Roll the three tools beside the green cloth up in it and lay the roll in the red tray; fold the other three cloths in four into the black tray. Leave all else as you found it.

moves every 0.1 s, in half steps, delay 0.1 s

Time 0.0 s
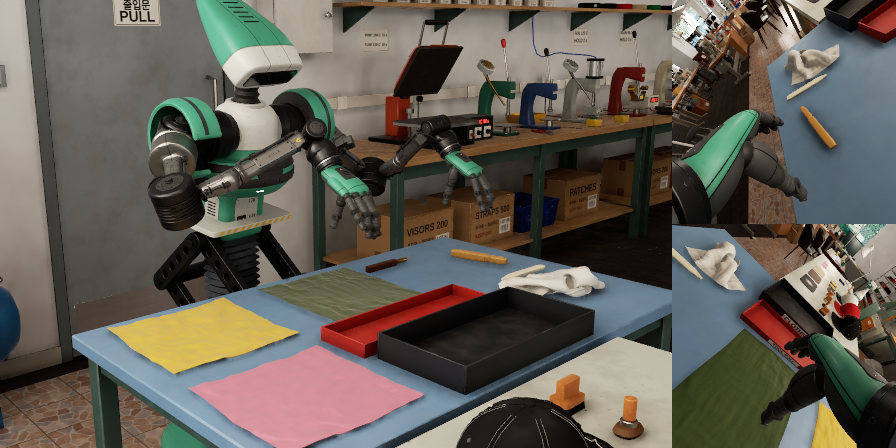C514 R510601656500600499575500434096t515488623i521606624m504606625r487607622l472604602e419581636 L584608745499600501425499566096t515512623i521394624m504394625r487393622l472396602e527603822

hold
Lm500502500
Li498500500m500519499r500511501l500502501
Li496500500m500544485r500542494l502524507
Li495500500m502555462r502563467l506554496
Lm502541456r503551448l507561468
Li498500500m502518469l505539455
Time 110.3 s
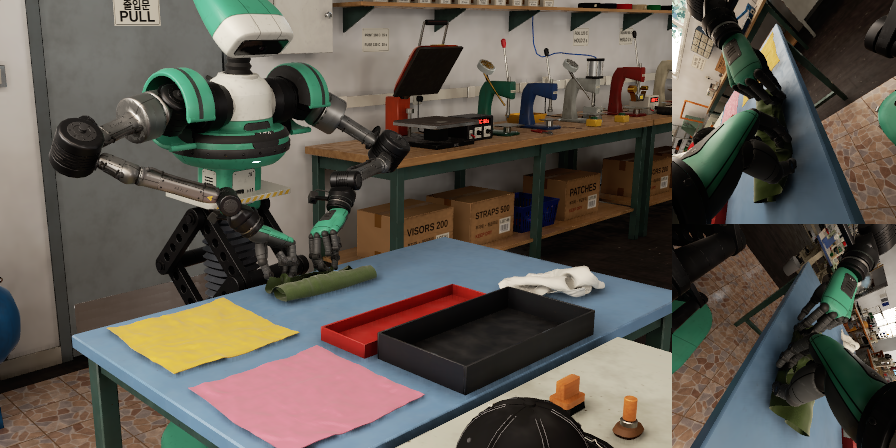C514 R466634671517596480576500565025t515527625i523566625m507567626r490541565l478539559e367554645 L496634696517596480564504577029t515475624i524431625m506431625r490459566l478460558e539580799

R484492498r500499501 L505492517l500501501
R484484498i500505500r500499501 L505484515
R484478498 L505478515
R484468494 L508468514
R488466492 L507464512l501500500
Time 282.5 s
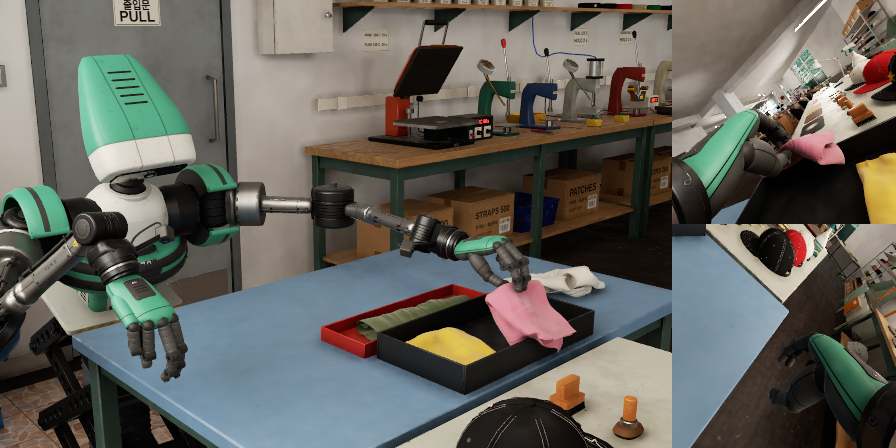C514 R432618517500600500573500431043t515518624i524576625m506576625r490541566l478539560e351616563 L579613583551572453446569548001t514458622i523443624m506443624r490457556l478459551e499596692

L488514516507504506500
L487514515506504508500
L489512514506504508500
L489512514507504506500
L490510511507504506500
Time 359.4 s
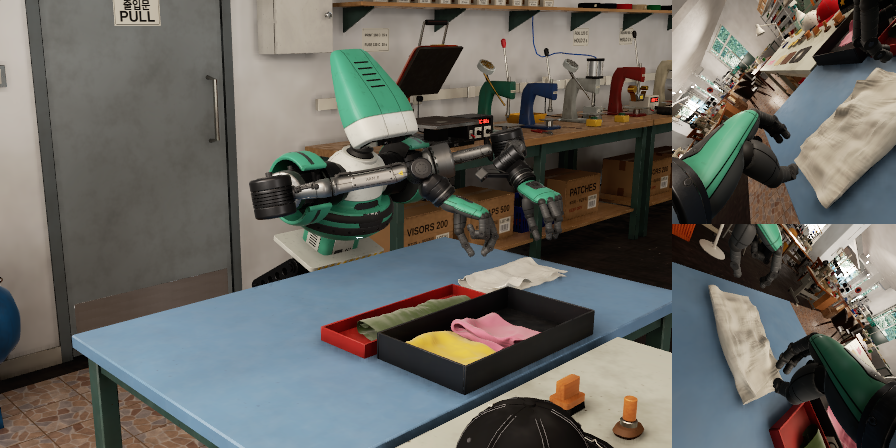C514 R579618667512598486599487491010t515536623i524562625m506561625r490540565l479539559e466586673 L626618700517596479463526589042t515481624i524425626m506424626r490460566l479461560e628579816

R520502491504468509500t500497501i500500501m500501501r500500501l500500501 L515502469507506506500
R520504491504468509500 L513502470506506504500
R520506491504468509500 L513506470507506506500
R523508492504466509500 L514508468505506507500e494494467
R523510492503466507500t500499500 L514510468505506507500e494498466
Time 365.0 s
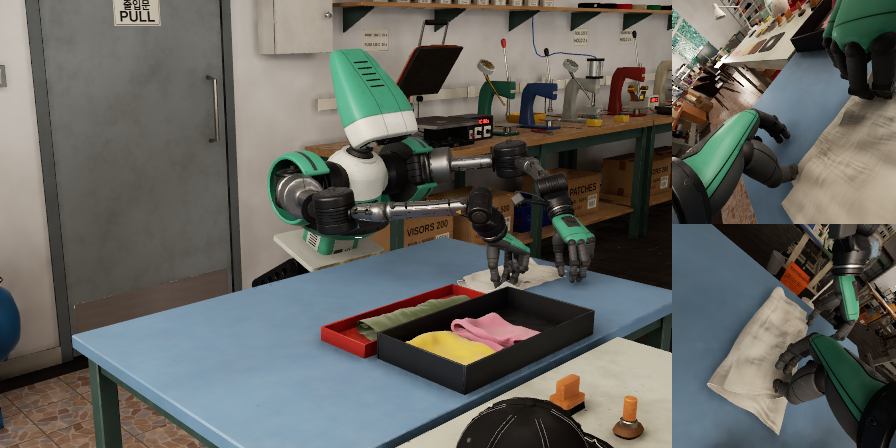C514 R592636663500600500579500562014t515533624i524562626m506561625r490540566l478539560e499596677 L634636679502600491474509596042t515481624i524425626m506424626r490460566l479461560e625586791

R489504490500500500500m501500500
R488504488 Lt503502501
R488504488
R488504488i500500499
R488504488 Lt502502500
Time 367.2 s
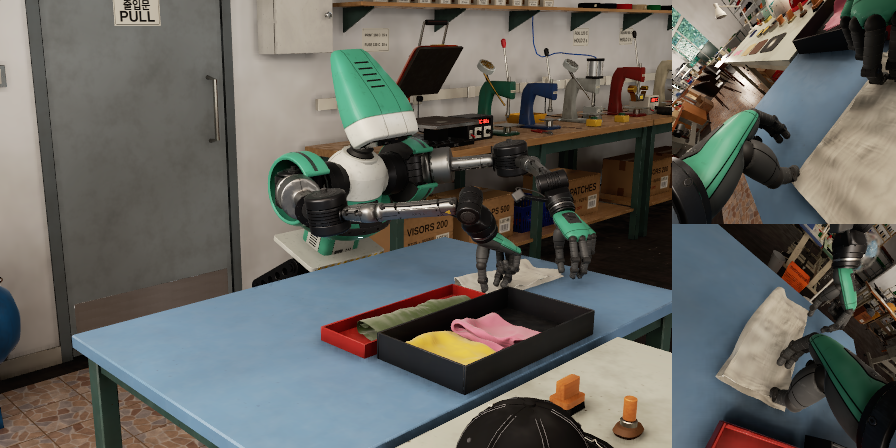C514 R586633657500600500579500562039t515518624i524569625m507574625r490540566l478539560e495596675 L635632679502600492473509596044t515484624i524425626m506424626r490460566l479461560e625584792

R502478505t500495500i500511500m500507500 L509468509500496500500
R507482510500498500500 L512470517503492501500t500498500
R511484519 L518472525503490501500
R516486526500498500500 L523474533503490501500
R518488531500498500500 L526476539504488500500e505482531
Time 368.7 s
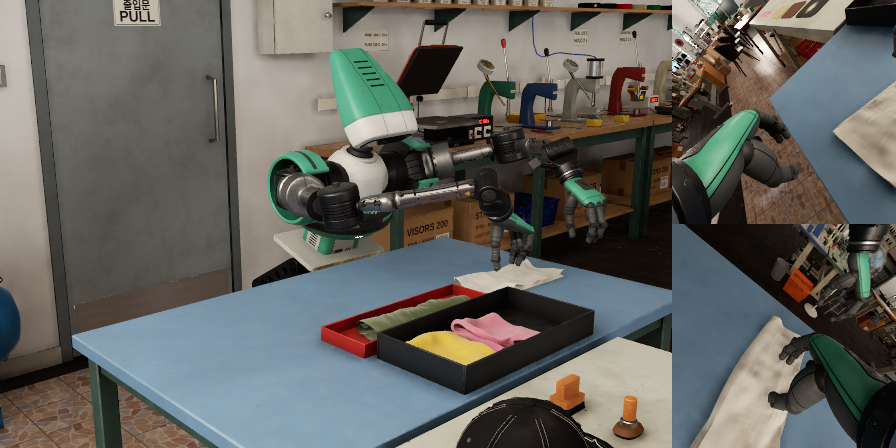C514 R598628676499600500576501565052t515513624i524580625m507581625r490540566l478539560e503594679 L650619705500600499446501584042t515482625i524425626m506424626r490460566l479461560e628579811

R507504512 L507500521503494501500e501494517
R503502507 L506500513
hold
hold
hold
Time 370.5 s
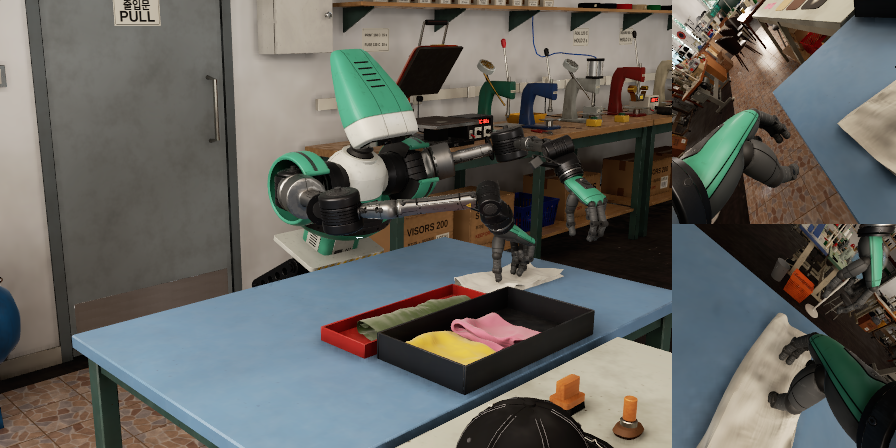C514 R599634678500600501576500565052t515513624i524580625m507581625r490540566l478539560e503596678 L651619708500600500444500583042t515482625i524425626m506424626r490460566l479461560e628578813

R500504500
R500506500
R500508500
R498508501
R498508501
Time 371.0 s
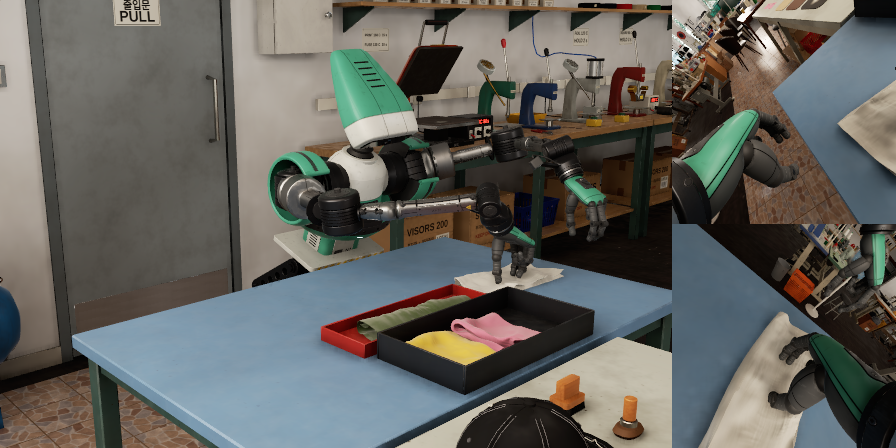C514 R599636677500600501576500565052t515513624i524580625m507581625r490540566l478539560e503597678 L651619708500600500444500583042t515482625i524425626m506424626r490460566l479461560e628578813

R500510500
R500510500m499500501
Rm499501501
Rt501500501i500501501
hold
Rt501501501
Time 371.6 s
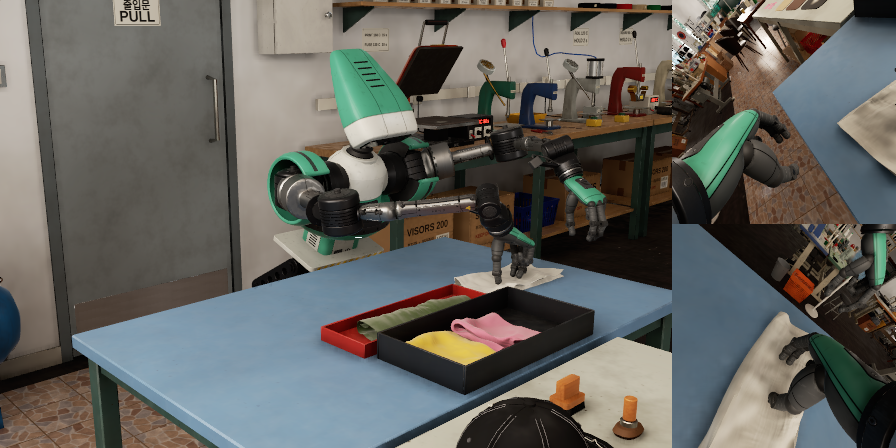C514 R599636678500600500576500565053t514513625i524581626m506581625r490540566l478539560e503597678 L651619708500600500444500583042t515482625i524425626m506424626r490460566l479461560e628578813

hold
Rt501503500i500499500m500499500
R500510500t501509499i500496499m500496499r500500498l501500498
R500508500500500500500t501515498i499493499m500493499r500500497
Rt501517498i499492499m500492499l501501497
Rt501514498i500492499m500493499r500500497
Rt501506499i500494500r500500497l501500497
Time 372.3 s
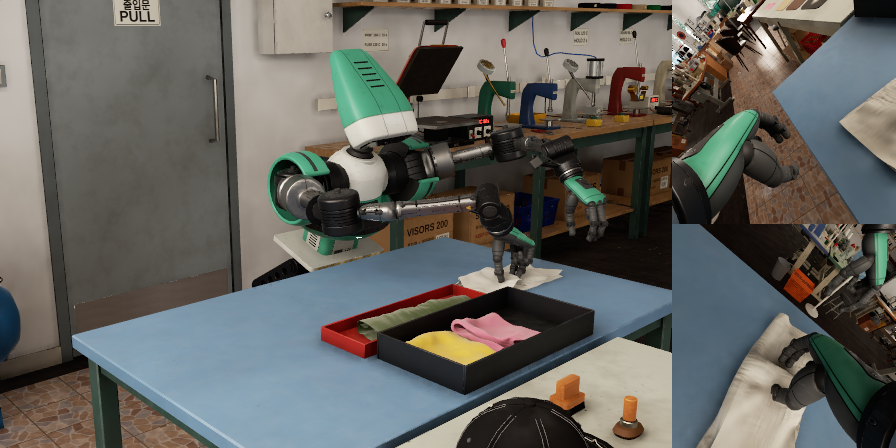C514 R599636678500600500576500566029t515528623i523573625m506572624r490540563l479540557e503597678 L651619708500600500444500583042t515482625i524425626m506424626r490460566l479461560e628578813

R497508499t500501500i500497500m500498500r500500498l500500499
Rt500494501i500501501m500501501r500500501l500500501
Rt499490502i500504501m500504502r500501504l500499502
Rt499489502i501504501m500505502r500500504l500499503
Rt499490501i501505500r500500502l500500502
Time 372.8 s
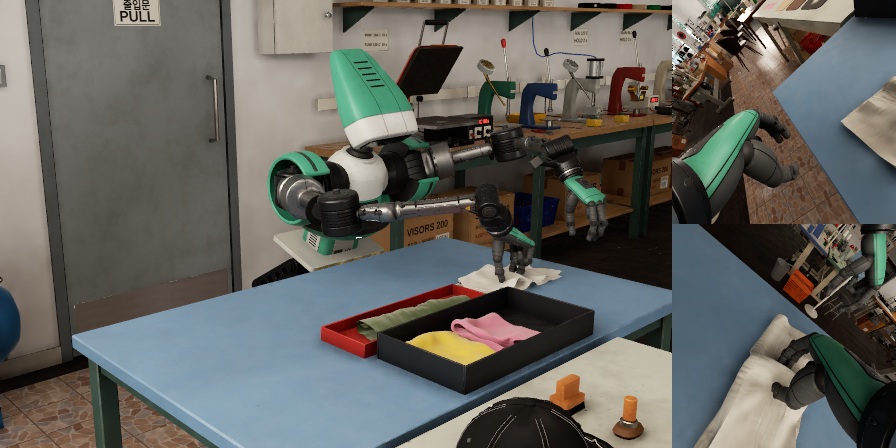C514 R599636678501600501576499565033t515524624i523573625m506573625r490540564l479539557e502597678 L651619708500600500444500583042t515482625i524425626m506424626r490460566l479461560e628578813

R500510500t500491501i501504500m501504500r500500502l500500502
Rt500492500
Rt500493500m501504500
Rt500501500i499500500m500500501
R499508498t501509500i499497500m499496500r500500499l500501499
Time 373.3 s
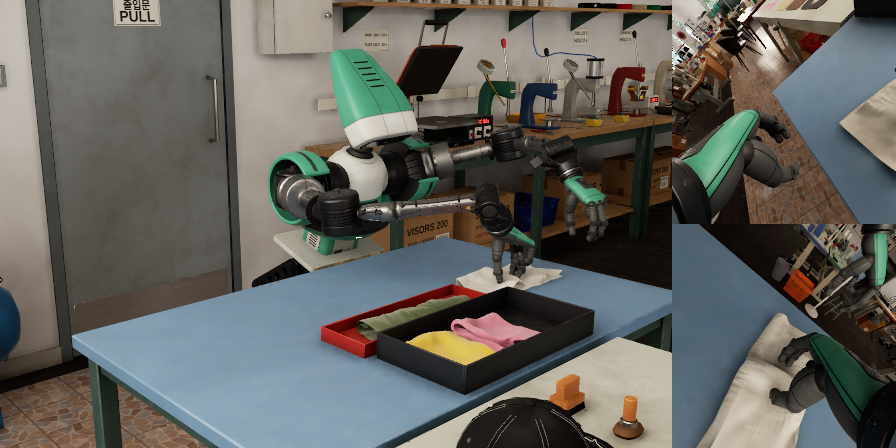C514 R599636678500600500576499565043t515517624i524576625m507576625r490540566l479539559e502597678 L651619708500600500444500583042t515482624i524425626m506424626r490460566l479461560e628578813

Rt501516498i499494499m499493499r500500497l501500497
Rt501517497i500493499m500493498
Rt501514497i500493499m500494498r500500497l501501497
R498508501t501507499m500496500r500500497l501501497
R497508499t500504499i500495500m500496500r500500497
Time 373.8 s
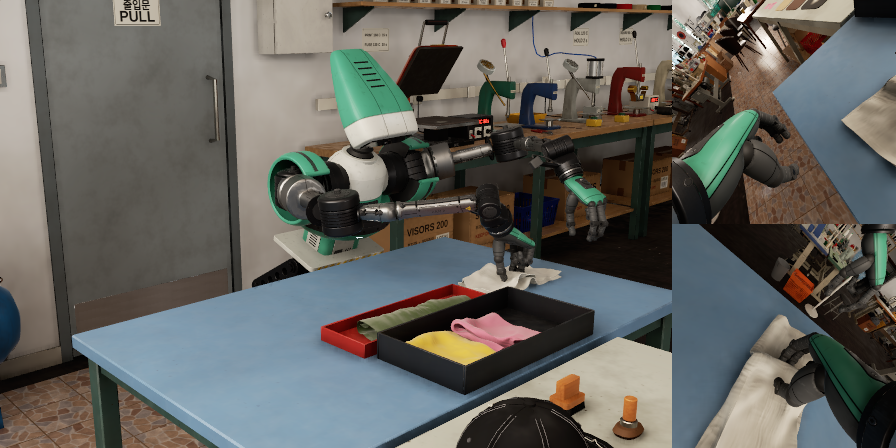C514 R599636678501600501576499566016t516536621i523568624m506567623r490540562l479540555e502598678 L651619708500600500444500583042t515482625i524425626m506424626r490460566l479461560e628578813

Rt500501500i500497500r500500497l500500498
Rt500498501m500499500r500500497l500500498
R499510498t499496502i500500501m500500501
Rt499496502m500501501
Rt499494502i500501501m500502501r500500502l500500502
Ri500503501m500502501r499500508l500499507
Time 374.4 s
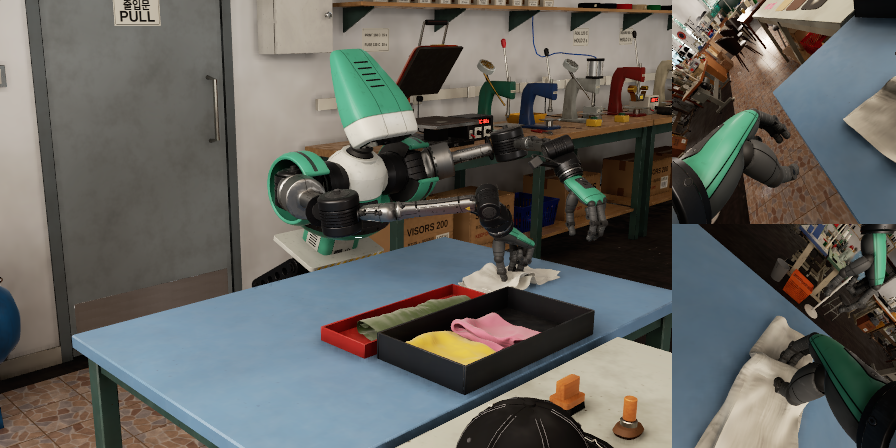C514 R599636678501600501576499565016t515534623i523566625m506565624r491540559l479540553e502598678 L651619708500600500444500583042t515482625i524425626m506424626r490460566l479461560e628578813

Rt500491502i501500501r500500505l500499505
Rt500496501i500502501m500502501r500500505l500500504
R497510499t500503500i500499500m500499500r500500501
R497510499t501510498i499496499m500496499r500501498l500501498
Rt501513496i499494498m500494498r500500497
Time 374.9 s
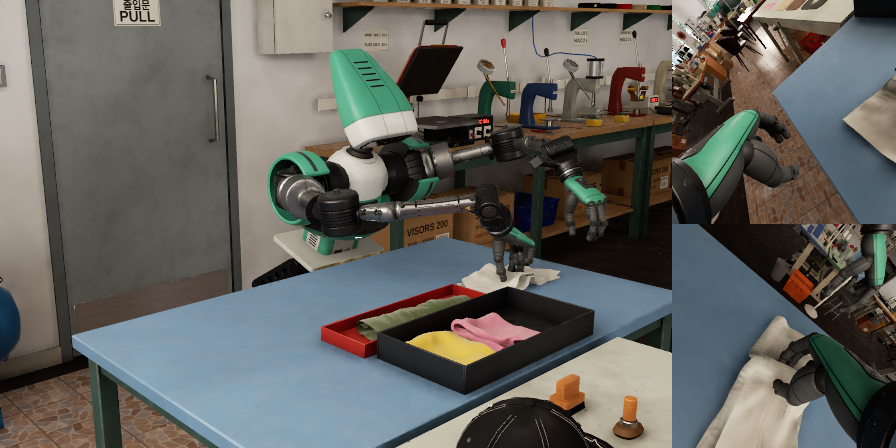C514 R599636678501600501576499565015t515535623i523565625m506565624r490540565l479539558e502598678 L651619708500600500444500583042t515482625i524425626m506424626r490460566l479461560e628578813

Rt501511496m500494498r500500497l501500497
Rt501507498i500496499r500500497l501501498
Rl501501498
Rm500498500r500500497l500500498
R499508498t500504499i500497500m500497500r500500497l500500498
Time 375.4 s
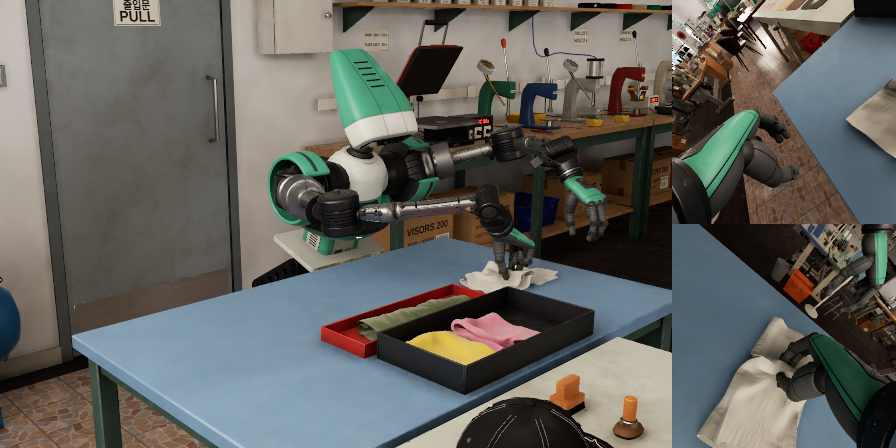C514 R599636678501600501576499565002t516544621i523561623m506561623r490540560l479541554e502598678 L651619708500600500444500583042t515482625i524425626m506424626r490460566l479461560e628578813

Rl500500498
R497510499i500496500m500497499r500501498l500501498
Rt500505499m500497499r499501498
Rm500496499l500501499
R499510498i499496499r499501499l500501499
Rt501506498i499495499
Rm499495499r500502499
hold
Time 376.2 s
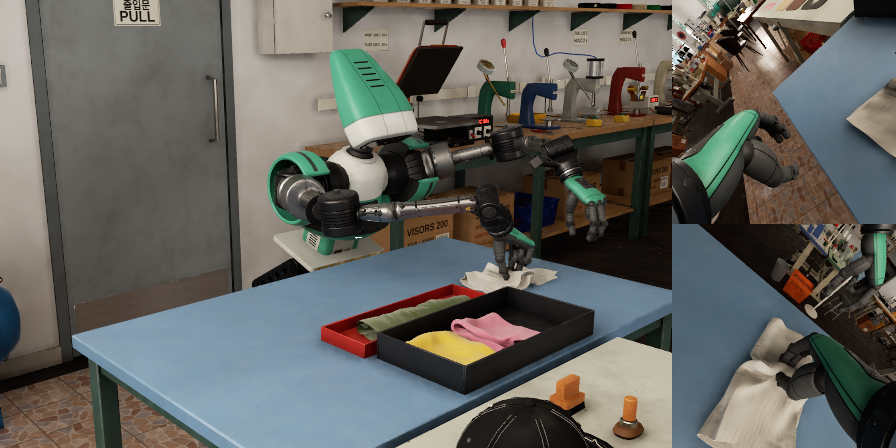C514 R599636678501600501576499565001t516544622i523560624m506559624r490542556l478542551e502598678 L651619708500600500444500583042t515482625i524425626m506424626r490460566l479461560e628578813

Rt500507497
R497510499m500495498
hold
Ri500495499
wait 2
R499506498
R499500498
R499492498
R497484499
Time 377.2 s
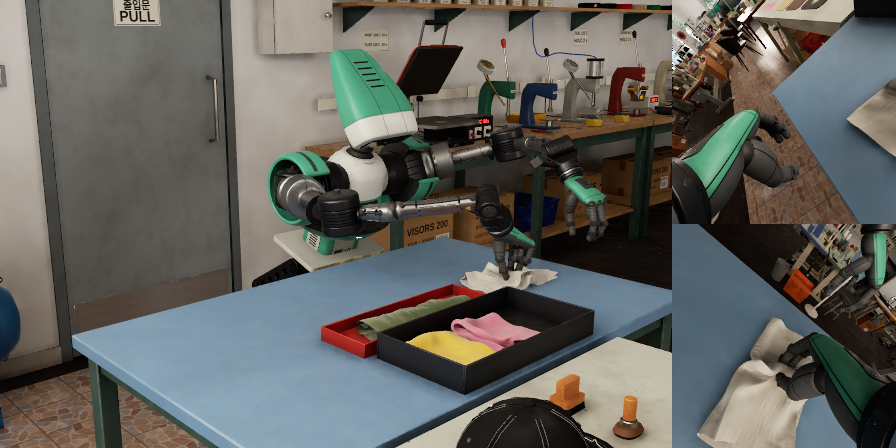C514 R599636678500600501576499565001t516543622i523559625m506558624r490543556l478542551e503597678 L651619708500600500444500583042t515482625i524425626m506424626r490460566l479461560e628578813

R498476501t501508497i499495498
R498472501
R500470500
R500468500
R500468500
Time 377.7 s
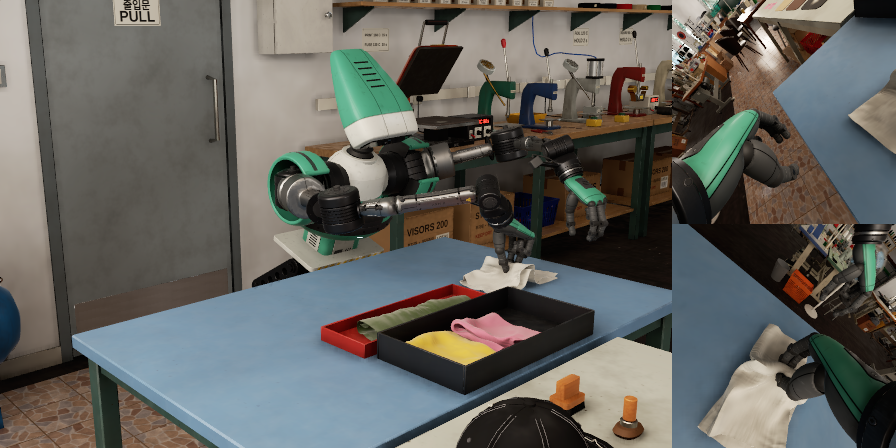C514 R599630677500600500576500565001t516543622i523559625m506558624r490543556l478542551e503594678 L651619708500600500444500583042t515482624i524425626m506424626r490460566l479461560e628578813

R498470501499500503500
R500470500
R501470502
R501470502
R500470500
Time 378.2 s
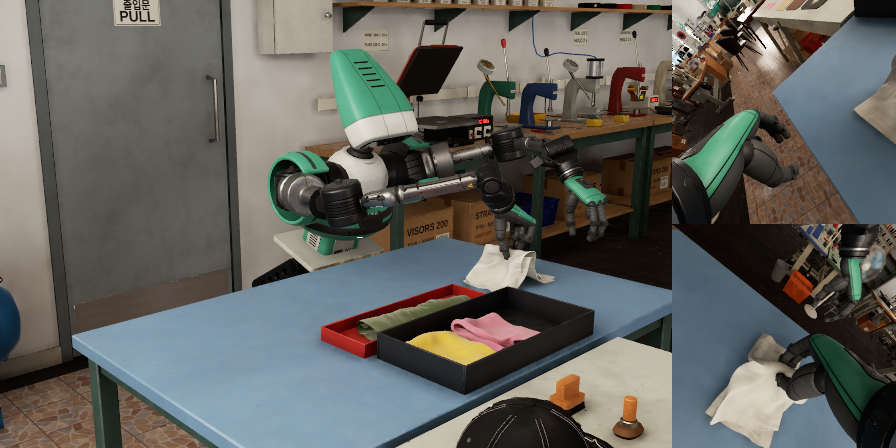C514 R599622678499600500576501566001t516543622i523559625m506558624r490543556l478542551e505591679 L651619708500600500444500583042t515482625i524425626m506424626r490460566l479461560e628578813

R497472499
R498478501e501482502
R500484500
R500488500
R500494500
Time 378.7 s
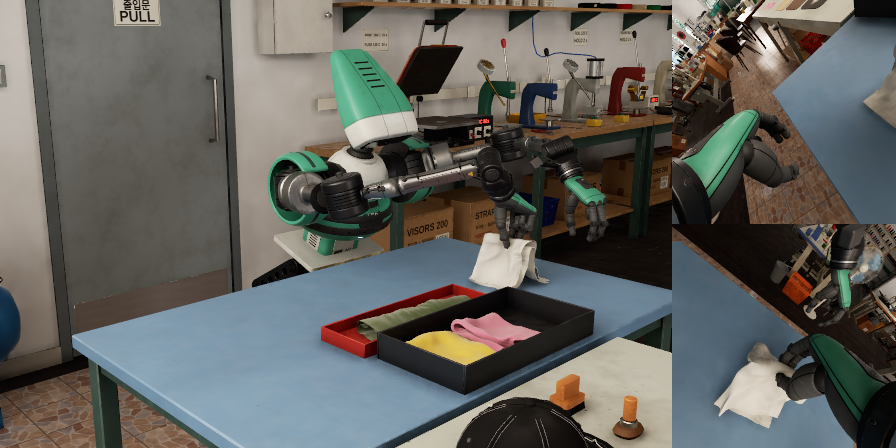C514 R598616677499600500576501565001t516543622i523559625m506558624r490543556l478542551e505588680 L651619708500600500444499583042t515482625i524425626m506424626r490460566l479461560e628578813

hold
hold
hold
R501492502
R501484502
R498478501
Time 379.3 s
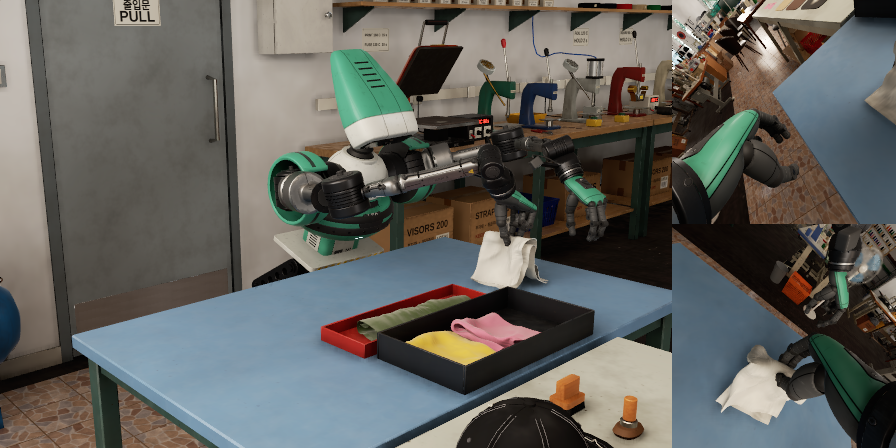C514 R599614677499600500576501565001t516543622i523559625m506558624r490543556l478542551e506587680 L651619708500600500444499583042t515482625i524425626m506424626r490460566l479461560e628578813

R498474501500502500500
R500470500
R500466500500502500500
R500464500500504500500
R501462502499504498500
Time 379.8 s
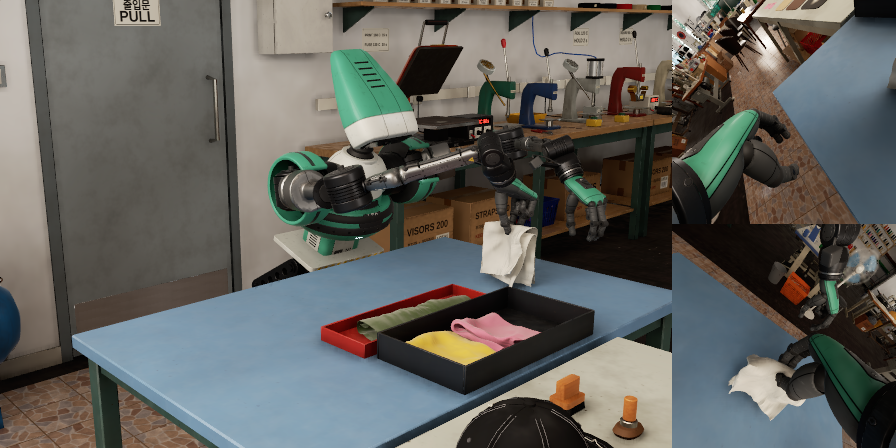C514 R599606677499600500577500564001t516543622i523559625m506558624r490543556l478542551e507583682 L651619708500600500444499583042t515482625i524425626m506424626r490460566l479461560e628578813

R500464500499506498500
R500464500500506500500
R498466496499508498500
R498468490499512498500
R495468478497520497500
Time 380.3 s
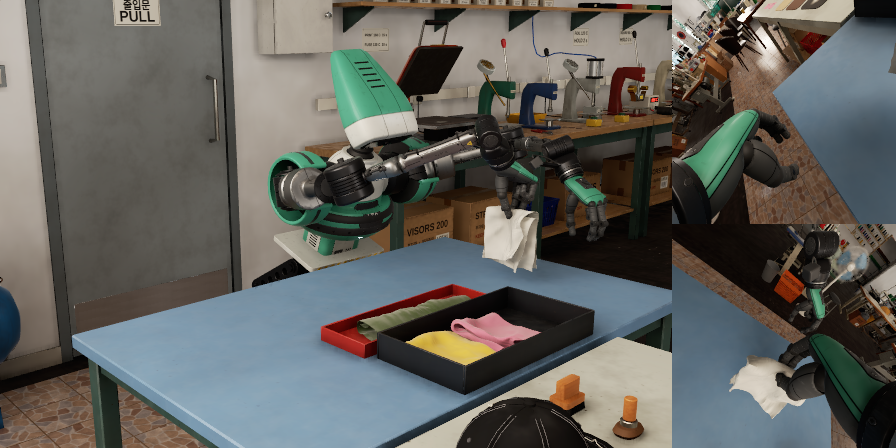C514 R599598676501600500581500558001t516543622i523559625m506558624r490543556l478542551e507580682 L651619708500600500444499583042t515482625i524425626m506424626r490460566l479461560e628578813

R492468473497524497500e479478496
R491472465496526495500
R490474458496528495500
R491480456495530493500
R491482456495530493500
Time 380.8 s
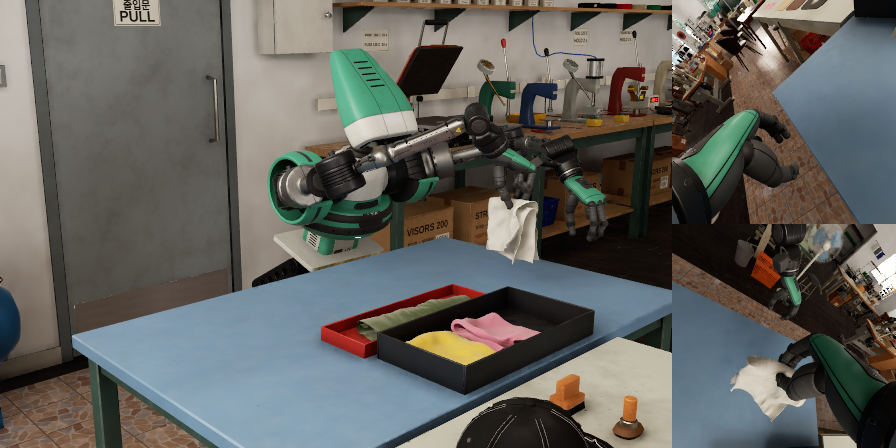C514 R597591667504600496593498538001t516543622i523559625m506558624r490543556l478542551e501575681 L651619708500600500444500583042t515482625i524425626m506424626r490460566l479461560e628578813

R490486458495528493500
R489490461495526493500
R490492463495526493500
R489492461495526493500
R489494459494524492500
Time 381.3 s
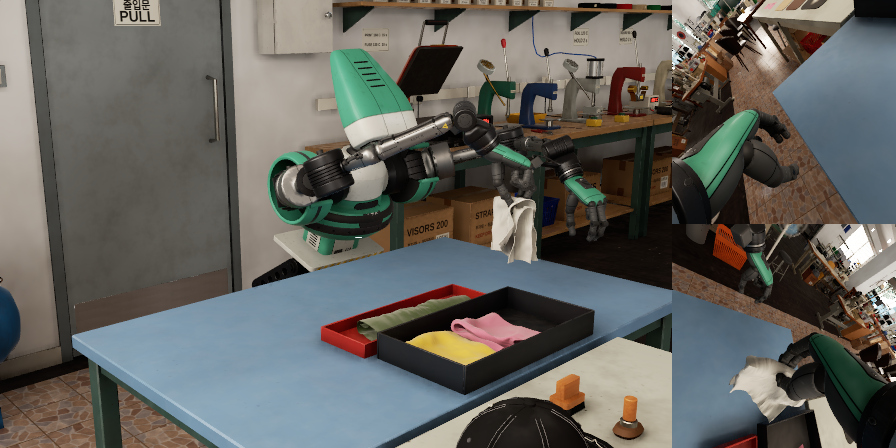C514 R595588656508599490599493514001t515543622i523559625m506558624r490543556l478542551e495575679 L651619708500600500444500583042t515482625i524425626m506424626r490460566l479461560e628578813

R489494459493524490500e468496492
R488494457493524490500e471496493
R488494457495524489500e475496493
R490498457495524489500
R489496459495522489500
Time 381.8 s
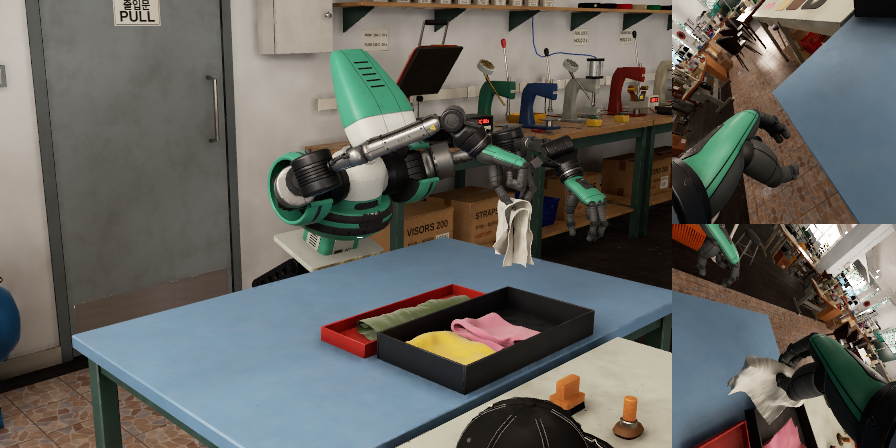C514 R592587645514598483599484494001t515543622i523559625m506558624r490543556l478542551e488574677 L651619708500600500444500583042t515482625i524425626m506424626r490460566l479461560e628578813

R493498475497514493500
hold
hold
hold
hold
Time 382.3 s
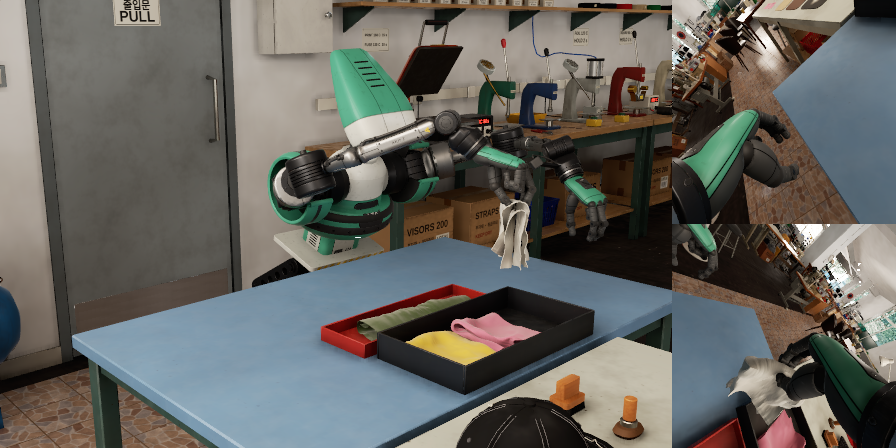C514 R591587641516597481597481488001t515543622i523559625m506558624r490543556l478542551e486575676 L651619708500600500444499583042t515482625i524425626m506424626r490460566l479461560e628578813

hold
hold
R497500484498508495500
R494500466496518491500
R491500454495522489500
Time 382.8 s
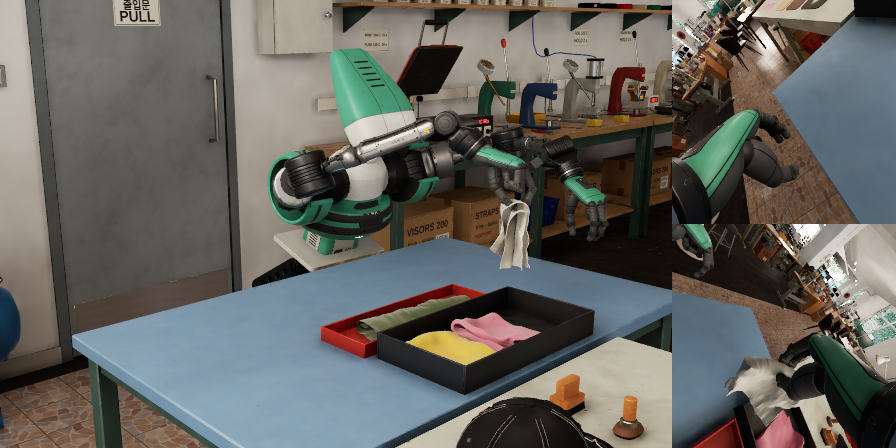C514 R591587638518596479596478482001t515543622i523559625m506558624r490543556l478542551e485575676 L651619708500600500444500583042t515482625i524425626m506424626r490460566l479461560e628578813

R493498455494522487500
R496500456496522486500
R496502456495524485500
R497502453495524485500
R500502454495522485500
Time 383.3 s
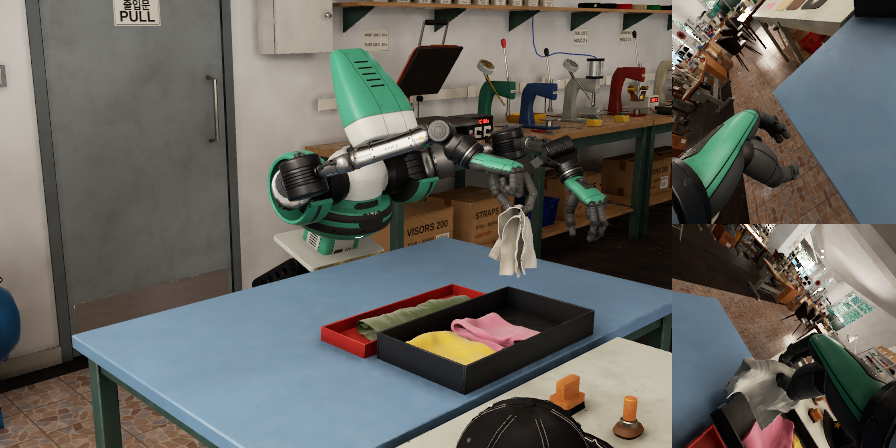C514 R590587626525592471587466465001t515543622i523559625m506558624r490543556l478542551e482577675 L651619708500600500444500583042t515482625i524425626m506424626r490460566l479461560e628578813

R501502454495520483500e497498499
R501502454495520483500e496500500
R501500454495520483500
R503506453495520483500
R507502451494518481500
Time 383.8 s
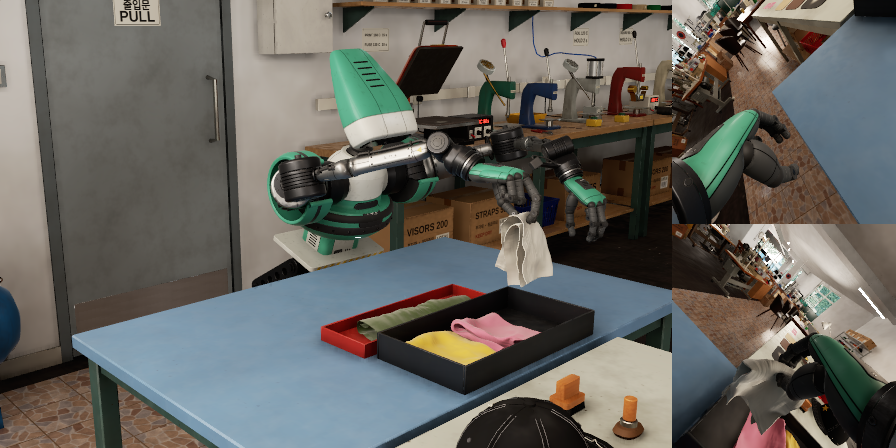C514 R591588613532587462573452452001t515543622i523559624m506558624r490543556l478542551e482578675 L651619708500600500444499583042t515482625i524425626m506424626r490460566l479461560e628578813

R507504451495516483500
R508506455493512484500
R511506456493510484500
R511510456494510485500
R512512458494510485500
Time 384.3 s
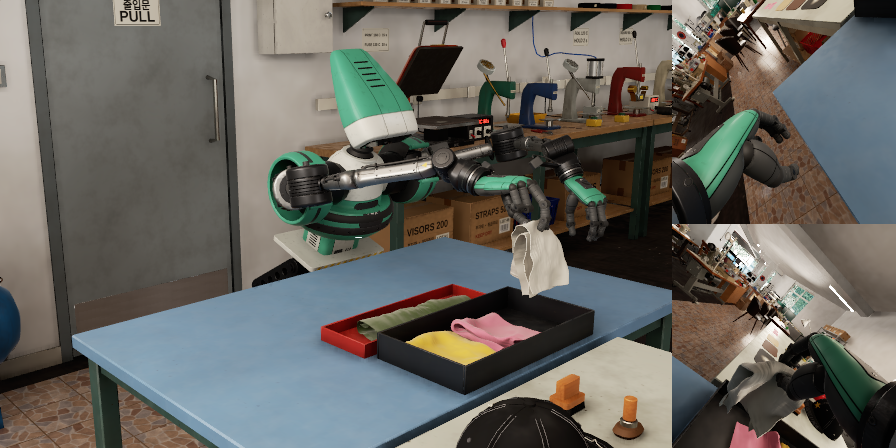C514 R594589601539580454560440447001t515543622i523559624m506558624r490543556l478542551e487582675 L651619708500600500444500583042t515482625i524425626m506424626r490460566l479461560e628578813

R514512461494508487500
R513510466494506487500
R512510468495506489500
R511510471495506489500
R511508475496504491500
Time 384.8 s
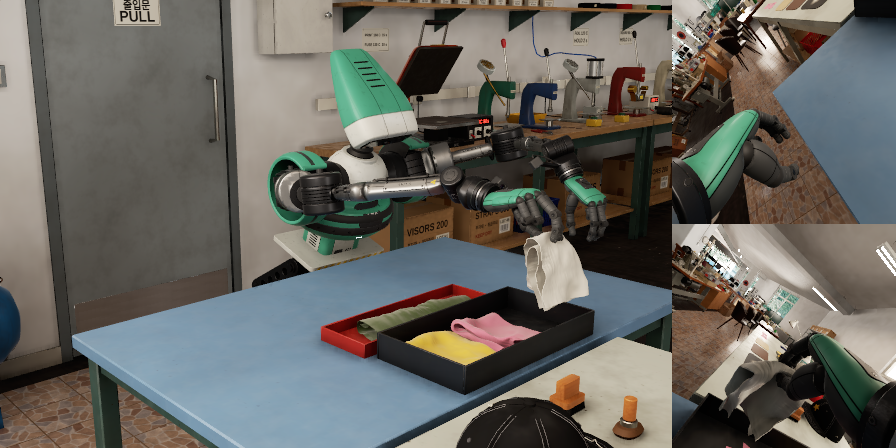C514 R597592591545573448550432447001t515543622i523559624m506558624r490543556l478542551e494586676 L651619708500600500444500583042t515482625i524425626m506424626r490460566l479461560e628578813

R508508479497502493500
R508504483497502493500
R505504487
R503502492498502496500
hold
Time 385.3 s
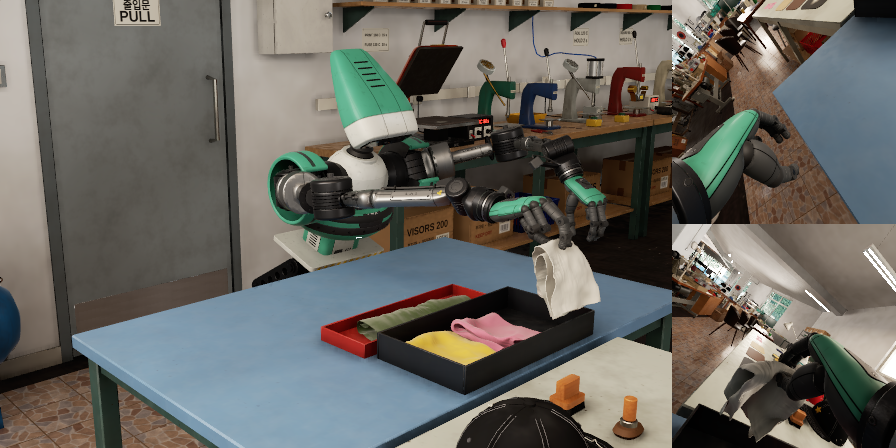C514 R599594587547570446546428447001t515543622i523559624m506558624r490543556l478542551e499589677 L651619708500600500444499583042t515482625i524425626m506424626r490460566l479461560e628578813

hold
hold
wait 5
R500502500
R500506500
R499510503
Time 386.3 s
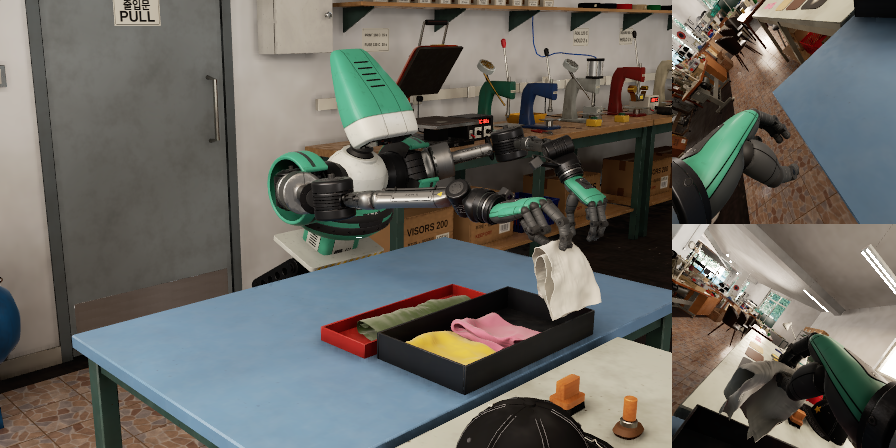C514 R599594587547569446545428447001t515543622i523559624m506558624r490543556l478542551e499589677 L651619708500600500444500583042t515482625i524425626m506424626r490460566l479461560e628578813

R499512503
R499516503498500501500
R497518503
R495522504
R496524506e489506494
